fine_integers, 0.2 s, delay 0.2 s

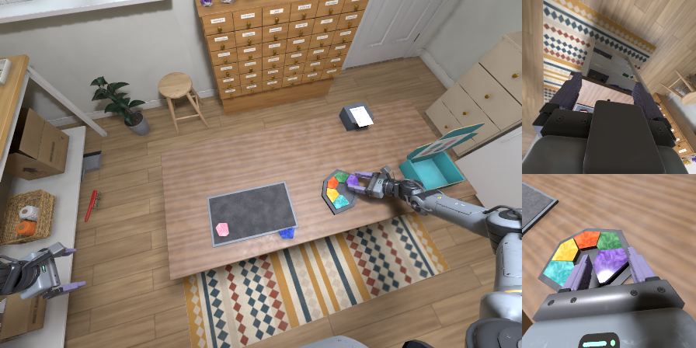R 454 -497 914, 58 54 -62, 68 -73 0, 65. L 338 525 1094, 10 -5 -99, 95 31 8, 94. Head -13 66. Camera 218 -14 1757, 40 -9 -91, -23 -97 0
45392,-49744,91425,-23899,-9397,-11680,6505,33757,52516,109429,17898,24489,234,9400,-2347,11513

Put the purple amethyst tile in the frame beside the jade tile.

45376,-49730,91072,-23904,-9396,-11690,5606,33768,52497,109429,17882,24500,234,9400,-2345,11513
